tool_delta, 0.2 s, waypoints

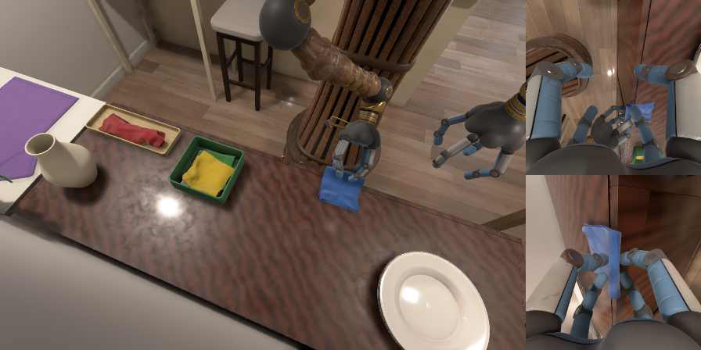R 292 731 391, -29 61 -74, 82 56 14, 33, tips 0 -25 179, 26 0 179, 0 27 179, -28 0 179. L 548 579 368, -7 100 -3, 39 0 -92, 99, tips 0 59 179, 59 0 179, 0 -59 179, -59 0 179. Base. Camera 745, 2 88 47, 100 -2 0

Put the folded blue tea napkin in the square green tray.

R501501498500500500493t500502500i496500500m500495500r505500500 L500500500500500500501t500500500i500500500m500499500r500500500
